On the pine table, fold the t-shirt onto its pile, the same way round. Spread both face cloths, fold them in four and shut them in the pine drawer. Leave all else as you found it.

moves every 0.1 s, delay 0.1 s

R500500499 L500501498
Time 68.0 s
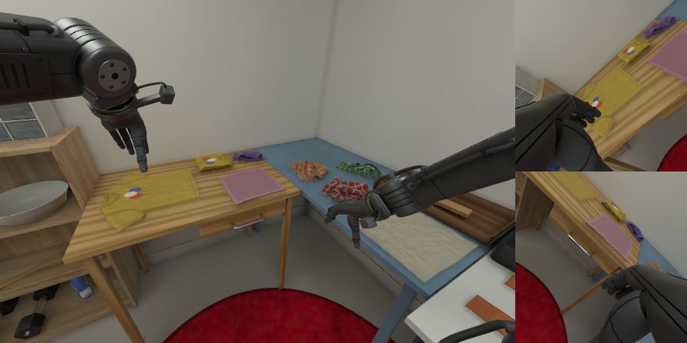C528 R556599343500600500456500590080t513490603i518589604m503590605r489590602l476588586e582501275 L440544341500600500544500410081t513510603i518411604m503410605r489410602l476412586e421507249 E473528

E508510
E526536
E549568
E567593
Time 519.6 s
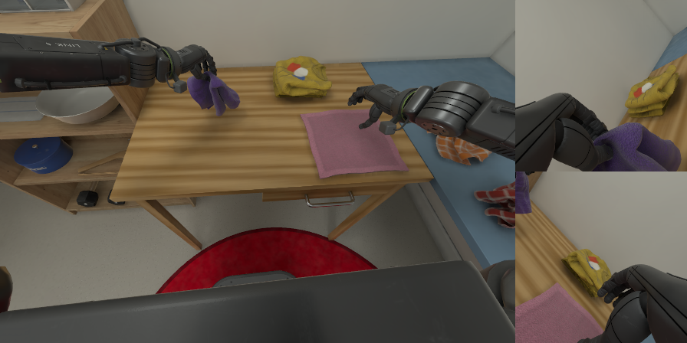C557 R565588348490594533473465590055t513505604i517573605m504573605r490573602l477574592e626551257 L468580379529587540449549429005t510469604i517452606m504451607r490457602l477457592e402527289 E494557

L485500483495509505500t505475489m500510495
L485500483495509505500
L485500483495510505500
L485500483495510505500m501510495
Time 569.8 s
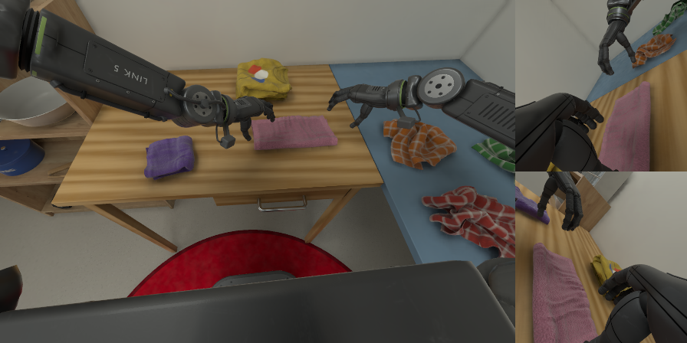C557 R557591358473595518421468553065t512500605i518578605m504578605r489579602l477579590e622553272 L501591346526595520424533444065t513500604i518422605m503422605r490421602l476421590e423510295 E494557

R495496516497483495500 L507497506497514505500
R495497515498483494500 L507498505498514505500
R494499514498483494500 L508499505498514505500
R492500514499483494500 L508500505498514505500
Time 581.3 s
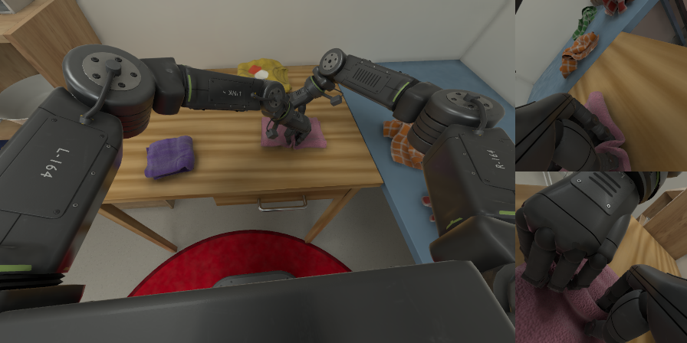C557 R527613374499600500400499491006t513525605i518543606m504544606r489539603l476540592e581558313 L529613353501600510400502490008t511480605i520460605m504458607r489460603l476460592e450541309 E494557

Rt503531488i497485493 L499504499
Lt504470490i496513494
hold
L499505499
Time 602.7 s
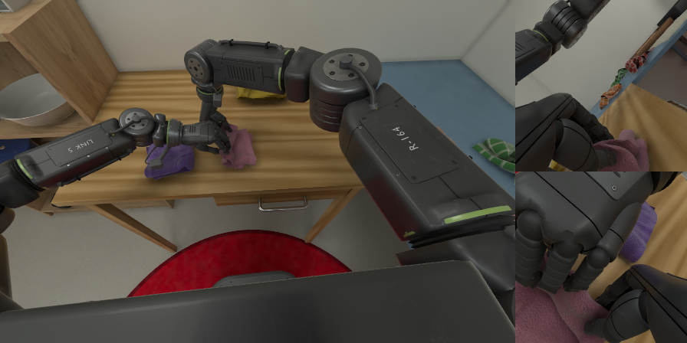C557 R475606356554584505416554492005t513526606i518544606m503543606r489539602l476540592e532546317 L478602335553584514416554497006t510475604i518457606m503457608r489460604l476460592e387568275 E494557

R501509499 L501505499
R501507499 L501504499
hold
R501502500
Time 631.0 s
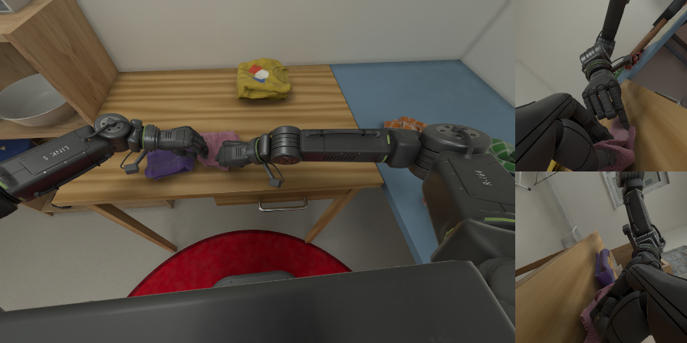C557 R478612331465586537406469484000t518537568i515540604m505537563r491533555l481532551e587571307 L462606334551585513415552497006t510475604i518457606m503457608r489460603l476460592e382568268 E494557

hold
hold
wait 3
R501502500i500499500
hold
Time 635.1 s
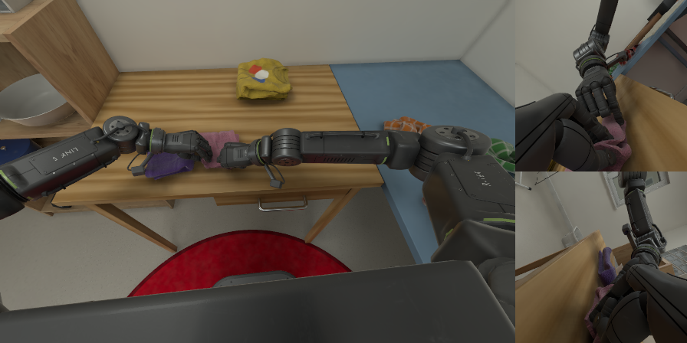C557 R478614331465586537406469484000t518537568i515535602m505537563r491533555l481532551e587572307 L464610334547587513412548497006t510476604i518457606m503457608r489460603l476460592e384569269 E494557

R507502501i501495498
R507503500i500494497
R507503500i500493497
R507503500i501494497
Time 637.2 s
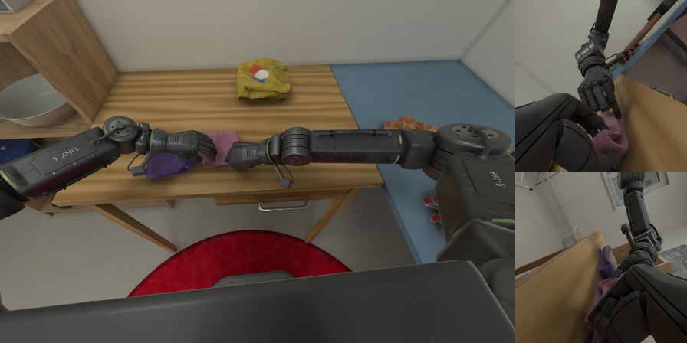C557 R484614332465586537406469484000t518537568i516534602m505537563r491533555l481532551e592569305 L464610334547587513412548497028t513481604i518440606m503440606r489442603l476441592e384569269 E494557

hold
hold
L500500499500499501500r500499500
Ri500497498
hold
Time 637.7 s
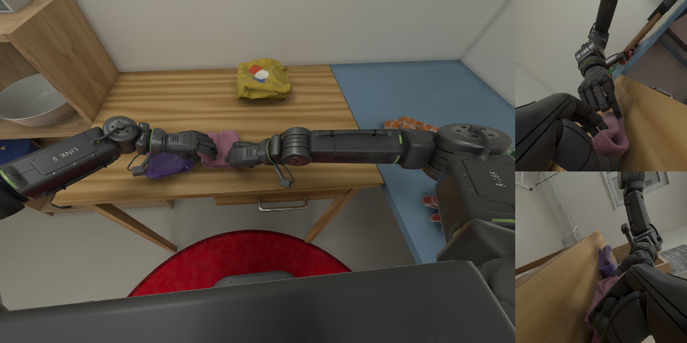C557 R484614332465586537406469484000t518537568i516534602m505537563r491533555l481532551e592569305 L464610334547587513412548496031t513482604i518439605m503439605r489439602l477437591e384569269 E494557

hold
R501503500 L500500500
hold
Ri501496498
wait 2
Ri501495498
hold
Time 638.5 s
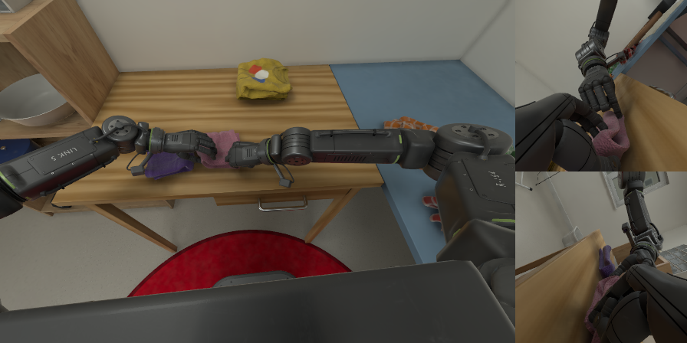C557 R484614332465586537406469484000t518537568i516534602m505537563r491533555l481532551e592569305 L464609334546588513412547496031t513482604i518439605m503439605r489439602l477437591e383568269 E494557

hold
hold
L500499499
Ri501497498 L500497499
L500494499
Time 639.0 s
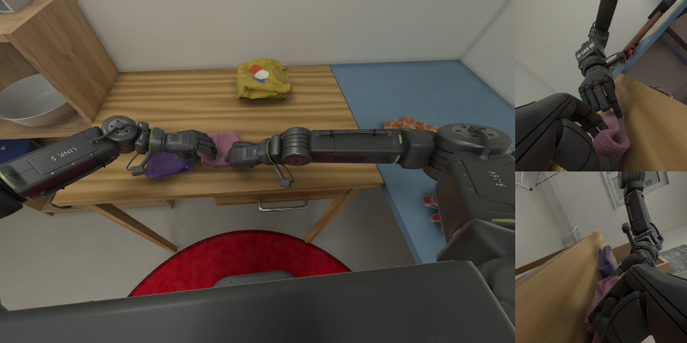C557 R484614332465586537406469484000t518537568i516533602m505537563r491533555l481532551e592569305 L464609334546588513412547496031t513482604i518439605m503439605r489439602l477437591e383568269 E494557

Ri500498499 L499492499
L498489499501501500500
L498487499
L497486499
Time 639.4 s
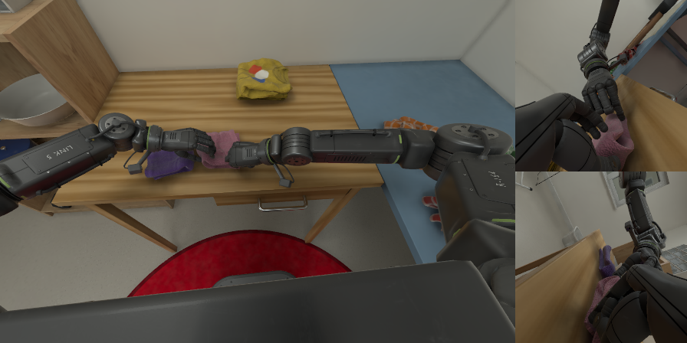C557 R484614332465586537406469484000t518537568i516533602m505537563r491533555l481532551e592569305 L463607334546588514412547496031t513482604i518439605m503439605r489439602l477437591e383567269 E494557

Ri500498499 L496486499
Ri500499499 L495485499
L495485499
Ri499499499 L495486498
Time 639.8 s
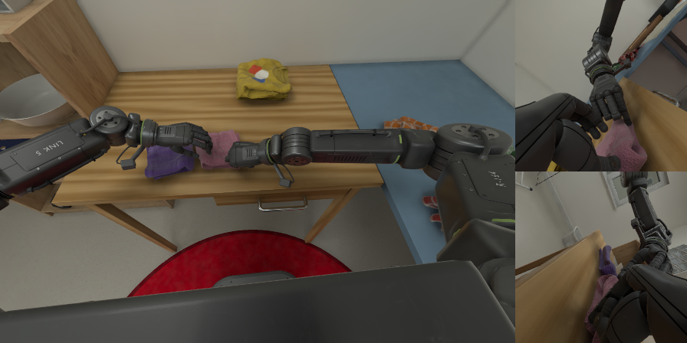C557 R484614332465586537406469484000t518537568i516533602m505537563r491533555l481532551e592569305 L462602334547587514412547497031t513482604i518439605m503439605r489439602l477437591e382565268 E494557

L495487498
L494488498
L494489498
Ri500498499 L495492498
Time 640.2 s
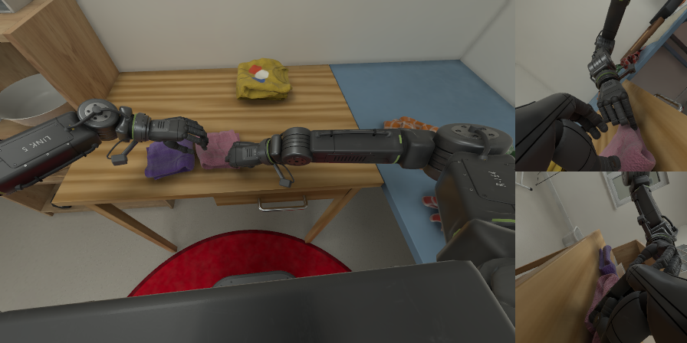C557 R484614332465586537406469484000t518537568i516534601m505537563r491533555l481532551e592569305 L460597333547587514412547497031t513482604i518439605m503439605r489439602l477437591e380563267 E494557

L497494499
L499497499
hold
Ri500497499
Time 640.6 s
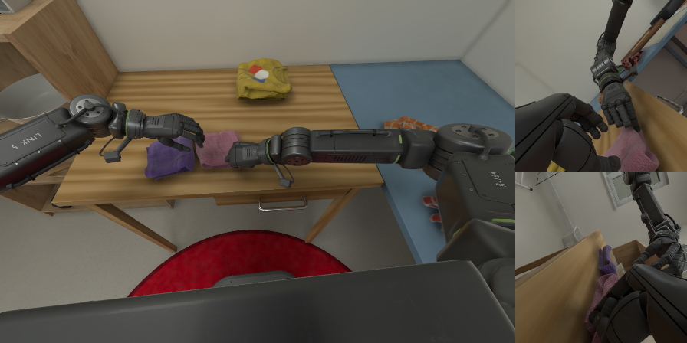C557 R484614332465586537406469484000t518537568i516534601m505537563r491533555l481532551e592569305 L459595333547587514412547497031t513482604i518439605m503439605r489439602l477437591e380562266 E494557

hold
hold
R501500498 L499499499
R501497496 L497496499499500500500
R501492493500501499500i500498499 L494493498
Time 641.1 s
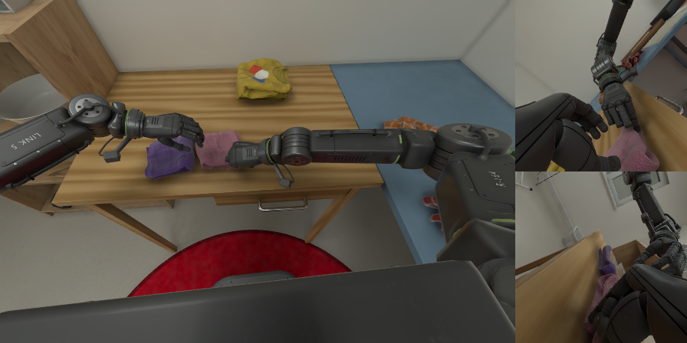C557 R484614332465586537406469484000t518537568i516533602m505537563r491533555l481532551e592569305 L459594333547587514412547497031t513482604i518439605m503439605r489439602l477437591e380562266 E494557

R501487490i500499499 L491491497
R502483491i499502501 L486489496
R504481494499502499500i498506503 L481488495
R508480497497504499500i498507503 L477488494500500502500
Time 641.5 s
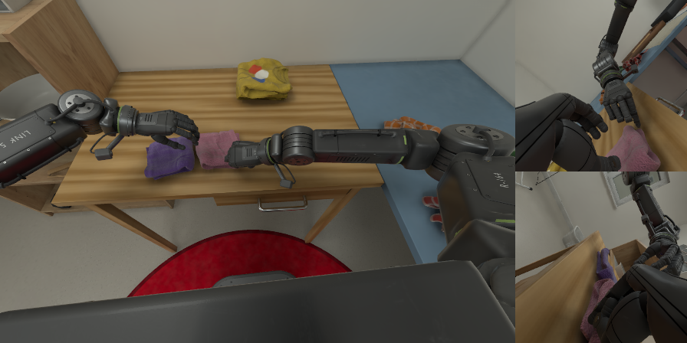C557 R484610329466586537406470484000t518537568i516533601m505537563r491533555l481532551e593568305 L456591332547587513412547496031t513482604i518439605m503439605r489439602l477437591e378560264 E494557

R512480498495507500500i499505502 L475489493499499503500
R516481500493509501500 L474490492499499503500
R519483500492510501500 L474491492500500503500
R519485501492510501500 L475493493500500503500
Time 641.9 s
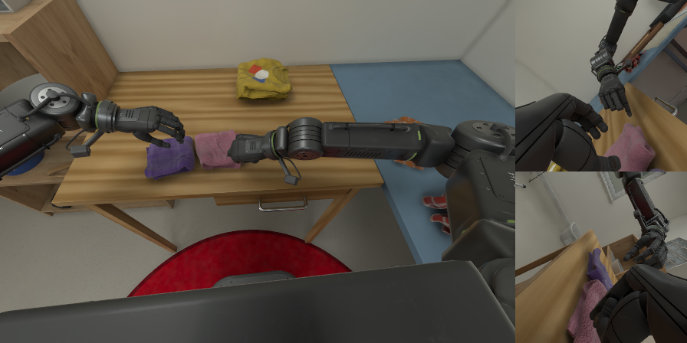C557 R487604329469588535405470492000t518537568i515539604m505537563r491533555l481532551e596566303 L448588330545589513411545496031t513482604i518439605m503439605r489439602l477437591e376557259 E494557

R518487501493510502500 L477495494
R517488502493511503500 L479497495
R517488502493511503500 L481498495
R517489503493512504500 L482498495
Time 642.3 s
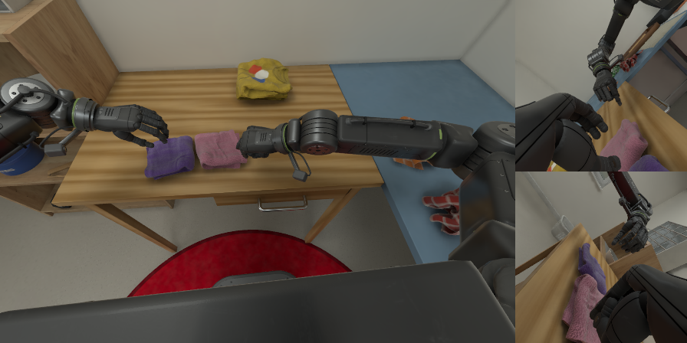C557 R493599329471590532405468504000t518537568i514540605m505537563r491533555l481532551e601564300 L440586329543590513410543496031t513482604i518439605m503439605r489439602l477437591e374555255 E494557

R517490503494512504500 L483498495
R517491503494513505500 L484499496
R516491503494513505500 L485500496
R515493504494513504500 L488500497
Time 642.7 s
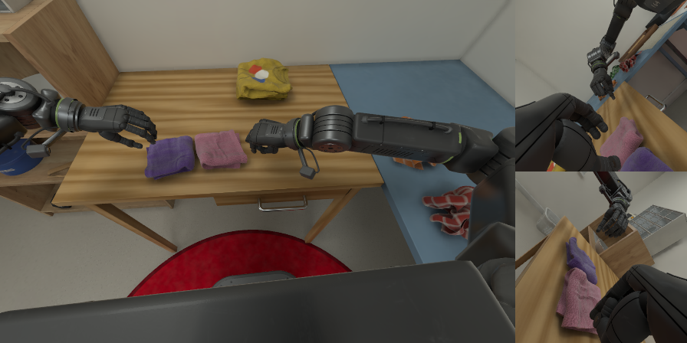C557 R498596330471591528408465519000t518537568i514540605m505537563r491533555l481532551e605563296 L434585327542590513410543495031t513482604i518439605m503439605r489439602l477437591e373555252 E494557

R513495503495511504500 L490500497
R511497502496509503500 L493500498
R508498502497507503500 L495501498
R505499501
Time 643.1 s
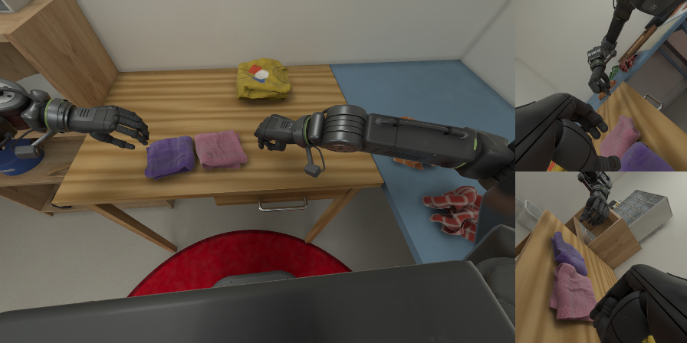C557 R503593332470592526414462535000t518537568i514540605m505537563r491533555l481532551e609564293 L430584326542590513410543496031t513482604i518439605m503439605r489439602l477437591e373554251 E494557

L499501499
hold
hold
hold
R500499499 L501498499
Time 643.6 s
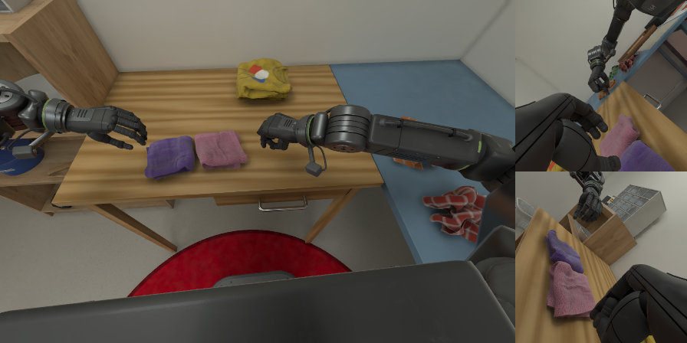C557 R504592332470592526416461539000t518537568i514540605m505537563r491533555l481532551e609564292 L429585326542590513410543495031t513482604i518439605m503439605r489439602l477437591e373554251 E494557

R500492499e500488501 L501492499e500490501
R500483499e500479501 L501482499e500480501
R501474499e500470501 L500473499e500472501
R501469498e500468501 L500468499e500470501
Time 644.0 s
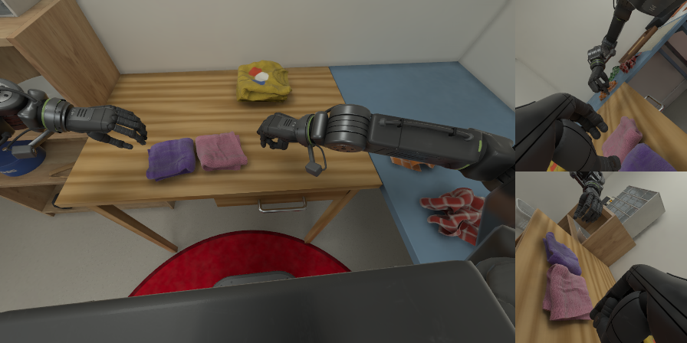C557 R505595334470592526416461539000t518537568i514540605m505537563r491533555l481532551e610567293 L430587328542590513410543496031t513482604i518439605m503439605r489439602l477437591e374558252 E494557

R501467499e500468502 L500467499e500470501
R500472499e499472502 L501472499e500474501
R500476499e499475501 L501476499e500476501
R500483499e499477500 L501482499e501477501
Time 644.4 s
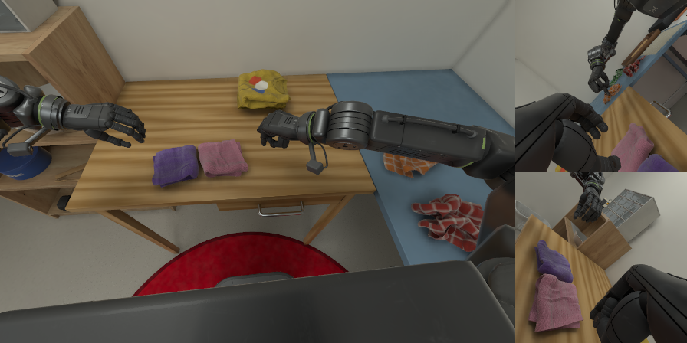C557 R505593331470592526416462539000t518537568i514540605m505537563r491533555l481532551e610566291 L429585325542590513410543496031t513482604i518439605m503439605r489439602l477437591e373557249 E494557

R501490499 Le500483500
hold
hold
hold
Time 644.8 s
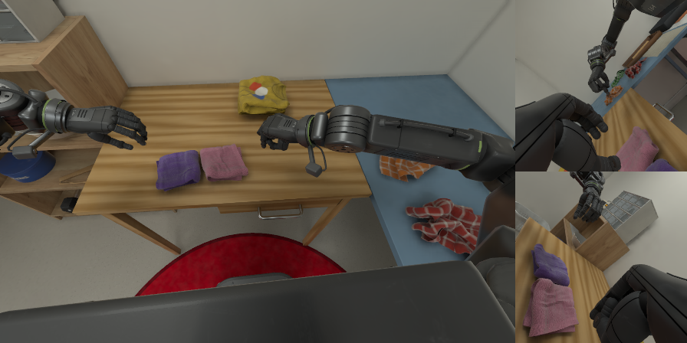C557 R506594332470592526416461539000t518537568i514540605m505537563r491533555l481532551e611565291 L431586326542590513410543496031t513482604i518439605m503439605r489439602l477437591e375555250 E494557

hold
hold
B499501500
B493507500
B483517500
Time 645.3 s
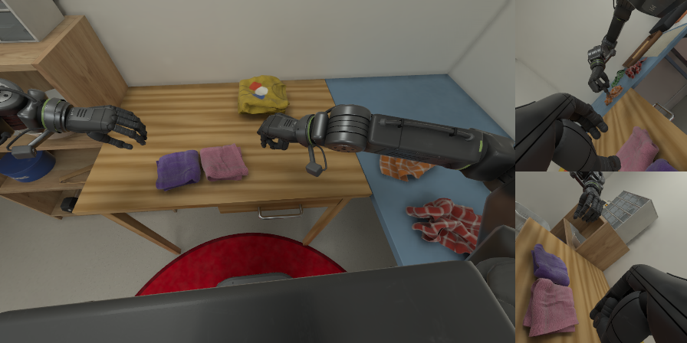C557 R506594332470592526416461539000t518537568i514540605m505537563r491533555l481532551e611565291 L431586326542590513410543495031t513482604i518439605m503439605r489439602l477437591e375555250 E494557

B473527500
B465535500
B459540500
B457543499
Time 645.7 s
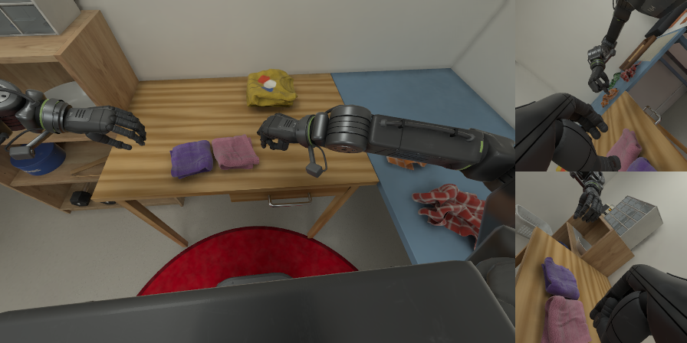C558 R502596328470592526416461539000t518537568i514540605m505537563r491533555l481532551e609567290 L426588323542590513410543496031t513482604i518439605m503439605r489439602l477437591e372557249 E494557

B458542499
B463537500
B469530500
B478522500
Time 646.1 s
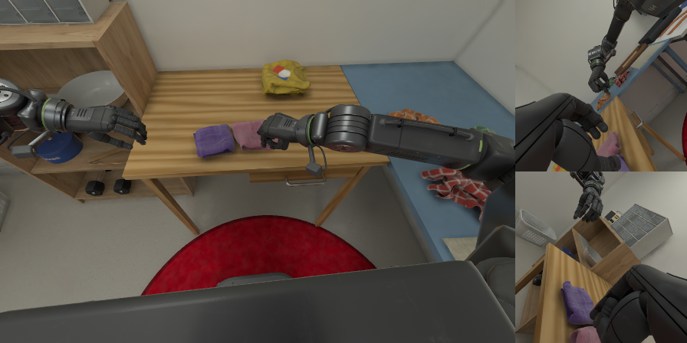C558 R505597330470592526416462538000t518537568i514540605m505537563r491533555l481532551e611569291 L430589324542590513410543495031t513482604i518439605m503439605r489439602l477437591e374559249 E494557

B488512500
hold
hold
hold
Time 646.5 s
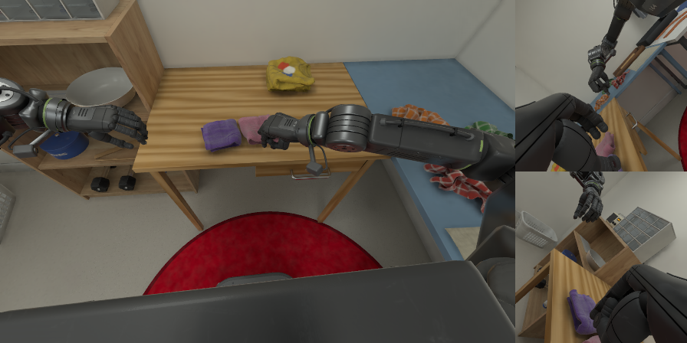C557 R507595335470592526417462540000t518537568i514540605m505537563r491533555l481532551e612566294 L432587330542590513410543496031t513482604i518439605m503439605r489439602l477437591e375556255 E494557

hold
hold
hold
hold
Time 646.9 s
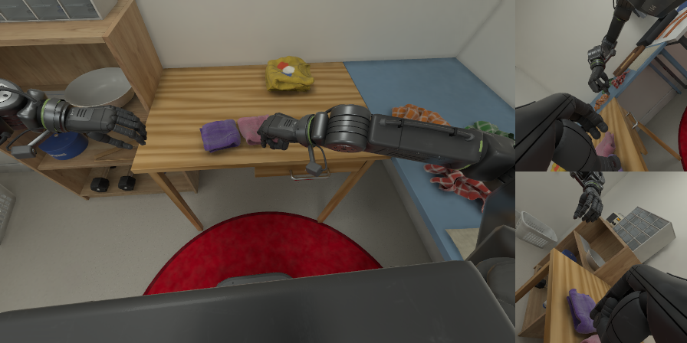C557 R505596332470592527417461540000t518537568i514540605m505537563r491533555l481532551e610567290 L430588327543590512410543497031t513482604i518439605m503439605r489439602l477437591e372557253 E494557

hold
Ri500501500
Rt499500508i499509503m500500504r500500501
Rt498492525i499523504m499504519r500499514l500499505
